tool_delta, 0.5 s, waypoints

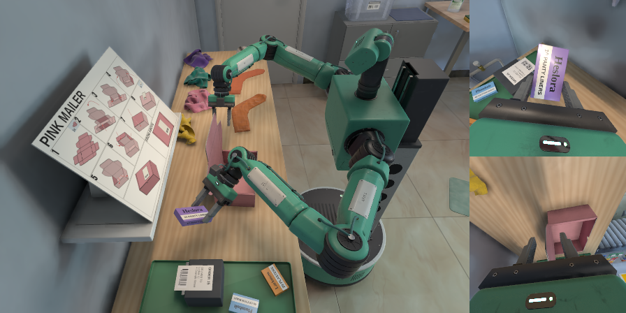R -94 744 983, -6 91 -42, 100 2 -10, 50. L -142 725 503, -65 58 -49, -57 5 82, 60. Base. Camera 1734, -3 70 72, 100 5 0

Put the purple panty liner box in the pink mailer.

R500500500 L418550359490500527499
